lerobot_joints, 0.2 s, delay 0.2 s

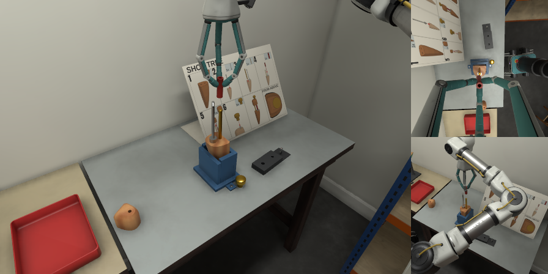R joints 114 37 -82 109 111 -104 -67, 539 -112 313, -1 -2 -100, -79 61 -1, 11, tips 0 -13 198, 11 5 199, -9 5 199. Torso joints 280. Base. Camera 112 298 577, 61 -52 -59, -65 -76 -1
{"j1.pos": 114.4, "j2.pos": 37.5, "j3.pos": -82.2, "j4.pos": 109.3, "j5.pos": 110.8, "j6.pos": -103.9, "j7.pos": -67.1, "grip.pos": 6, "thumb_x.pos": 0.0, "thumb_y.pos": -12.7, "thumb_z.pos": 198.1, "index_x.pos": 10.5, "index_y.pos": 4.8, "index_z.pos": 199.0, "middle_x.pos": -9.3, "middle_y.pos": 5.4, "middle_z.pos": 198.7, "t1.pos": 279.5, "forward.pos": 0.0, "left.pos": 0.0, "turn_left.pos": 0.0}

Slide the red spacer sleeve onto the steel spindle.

{"j1.pos": 114.9, "j2.pos": 34.8, "j3.pos": -82.2, "j4.pos": 107.7, "j5.pos": 111.2, "j6.pos": -103.4, "j7.pos": -66.0, "grip.pos": 0, "thumb_x.pos": 0.0, "thumb_y.pos": -5.9, "thumb_z.pos": 195.9, "index_x.pos": -3.2, "index_y.pos": -3.0, "index_z.pos": 193.5, "middle_x.pos": 2.7, "middle_y.pos": -1.6, "middle_z.pos": 193.7, "t1.pos": 279.7, "forward.pos": 0.0, "left.pos": 0.0, "turn_left.pos": 0.0}
